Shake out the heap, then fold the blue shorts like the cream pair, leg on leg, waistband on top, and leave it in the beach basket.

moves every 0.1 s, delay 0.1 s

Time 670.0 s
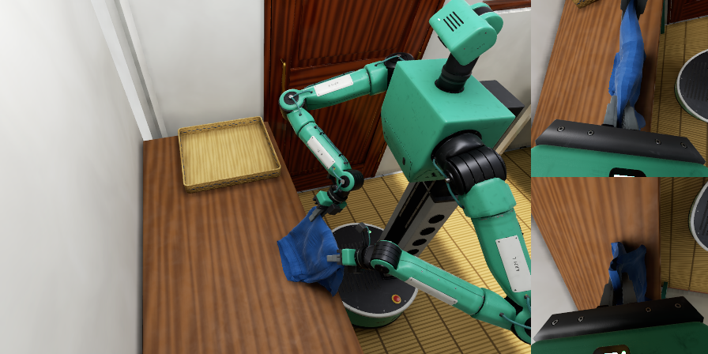C549 R541744408452587487584549522010e524678497 L552744369446576536584550521008e664711309

R488475500501500496500 L489475500501500496500
R487475500501500497500 L488475500501500496500
R486476500501500497500 L486475499501500496500
R485476500501500497500 L484476499501500497500
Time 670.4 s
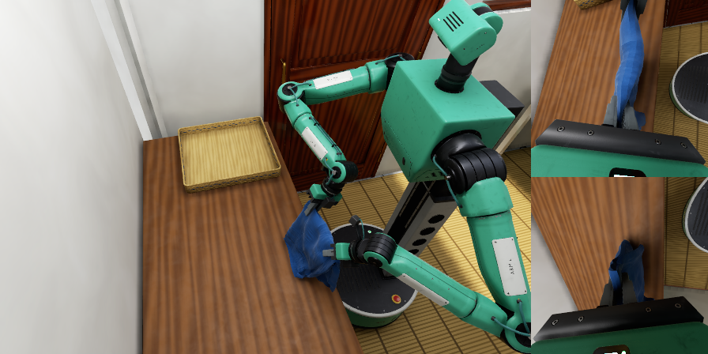C549 R536734408458590488587544523010e523672500 L547733369450579537587544522008e652710305

R484476499501500497500 L484477500501500497500
R484477499501500497500 L484477500501500497500
R484477500501500497500 L485476500501500496500
R484476501500500497500 L485475500501500497500
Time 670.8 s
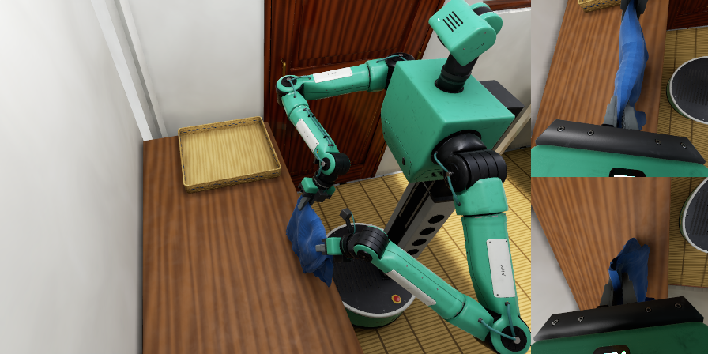C549 R529724407462592490589539523010e522667502 L540724368454580538589540523008e639709303

R485476501500500497500e498484504 L485476501501501497500
R486476503 L485476503
R486476504501500498500 L486476504500500498500
R489480505 L489480505
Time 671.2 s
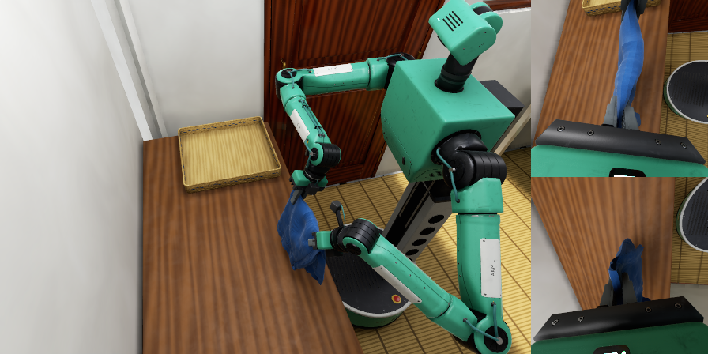C549 R522715407466593490590536523010e521660504 L533715368458582539591536523008e627708303

R492485504 L492485504500500499500
R497492503500500500500 L497491503
R500496502
hold
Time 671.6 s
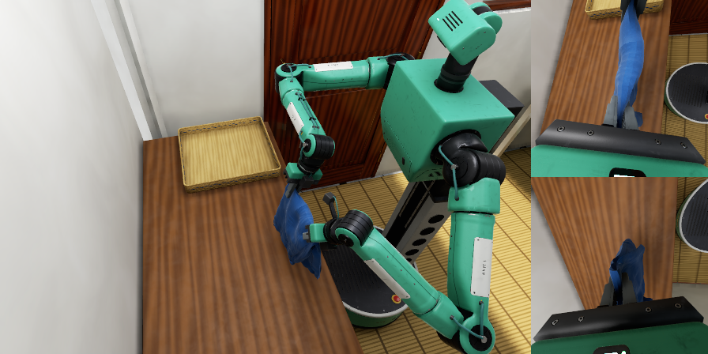C549 R519710408467594491591534524009e521658505 L530710369459582539591534523008e622707303

hold
hold
L501499501
hold
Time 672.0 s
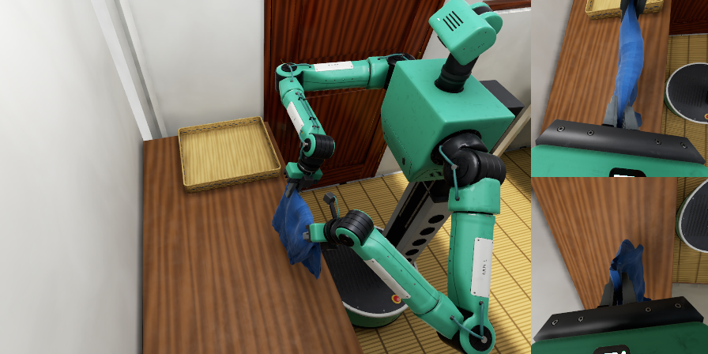C549 R519710408467594491591534524009e521658505 L530710369459582539591535523008e622707303

hold
hold
hold
hold
